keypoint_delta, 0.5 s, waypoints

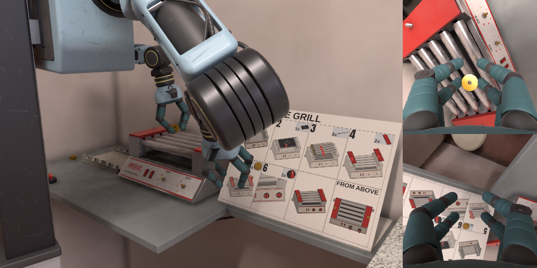R 68 303 788, 28 89 37, -91 13 38, 36, tips 19 -26 131, 19 26 131, -19 26 131, -19 -26 131. L -81 250 1092, 21 98 0, -93 20 -32, 18, tips 18 17 131, 19 -17 131, -19 -19 132, -19 19 131. Base. Camera 445, 0 24 97, 100 1 0

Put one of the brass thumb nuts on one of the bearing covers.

R500500500504500498496501502t500500500i500500500m500500500r500500500 L587513500582469444544477478t500500499i500500500m500514495r500486495 B500500500
